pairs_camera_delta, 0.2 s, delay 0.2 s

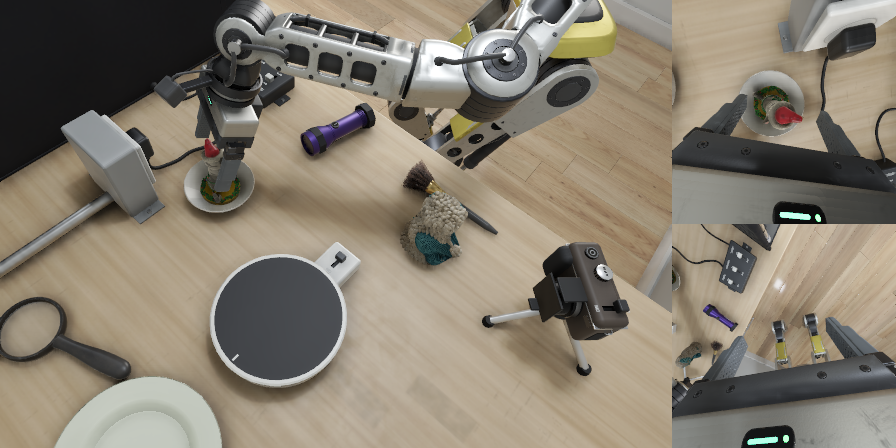R -26 -571 638, -8 51 86, -6 -86 51, 110. L -184 -101 668, -39 59 71, -40 -80 44, 98. Camera 604, 8 -51 -86

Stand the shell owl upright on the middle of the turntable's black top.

R: position x=+0 y=+0 z=+0 | L: position x=+26 y=-37 z=-50 rotation rx=+0.0 ry=-0.1 rz=+0.0
